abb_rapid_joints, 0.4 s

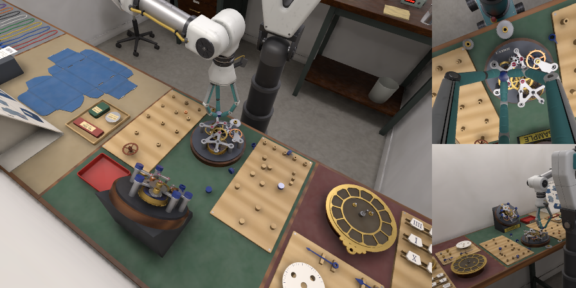R joints 80 38 -103 126 -107 78 -128, 295 -66 965, -2 2 -100, 79 61 0, 15, tips 0 -15 198, 12 7 198, -11 7 198. Torso joints 505. Camera 827 175 1547, -56 -25 -79, -50 86 8
MoveAbsJ [79.7,38.4,-102.9,125.9,-107.3,78.4,-127.7], vmax, fine, tool0;
g_MoveTo 15.1;
Set_thumb [0.0,-15.0,198.2];
Set_index [11.9,7.1,197.8];
Set_middle [-11.3,6.6,197.8];
Set_torso [505.4];

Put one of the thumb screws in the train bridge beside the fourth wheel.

MoveAbsJ [78.6,40.2,-105.8,127.7,-109.8,76.5,-137.3], vmax, fine, tool0;
g_MoveTo 0.3;
Set_thumb [0.0,-7.2,196.0];
Set_index [1.7,0.7,194.1];
Set_middle [-1.1,0.6,194.2];
